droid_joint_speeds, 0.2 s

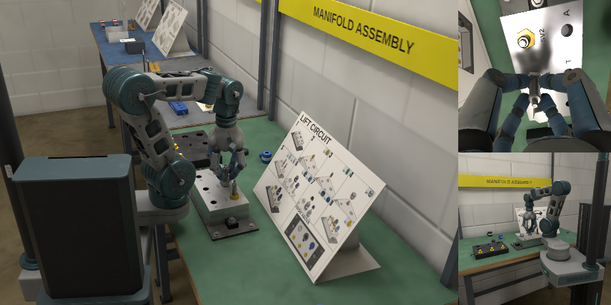R joints 88 -33 -26 137 0 69 -106, 179 -327 1012, 0 0 -100, 63 78 0, 25, tips 0 -22 158, 22 0 157, 0 22 157, -22 0 158. Torso joints 578. Base. Camera -922 -248 1701, 87 -7 -49, -7 -100 1

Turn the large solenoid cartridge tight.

[0.31, -0.54, 0.16, -0.12, 0.02, -0.03, -2.02, 0.85, 0.000, 0.000, 0.000, 0.000, 0.000, 0.000, 0.000, 0.000, 0.000, 0.000, 0.000, 0.000, 0.000, 0.000, 0.000, 0.00]
